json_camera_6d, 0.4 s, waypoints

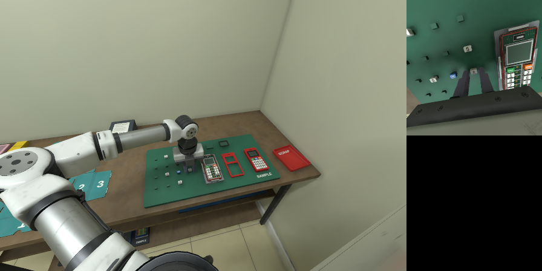R -56 142 650, 0 76 65, 97 -15 17, 23. Base. Camera 568, 0 -76 -66
{"arm": {"position": [-0.056, 0.142, 0.650], "rotation": [-0.228, -0.634, 0.739, 0.974, -0.151, 0.172], "gripper": 0.023}, "base": [0.000, 0.000, 0.000]}

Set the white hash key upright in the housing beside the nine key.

{"arm": {"position": [-0.057, 0.143, 0.650], "rotation": [-0.221, -0.634, 0.741, 0.975, -0.141, 0.171], "gripper": 0.012}, "base": [0.000, 0.000, 0.000]}
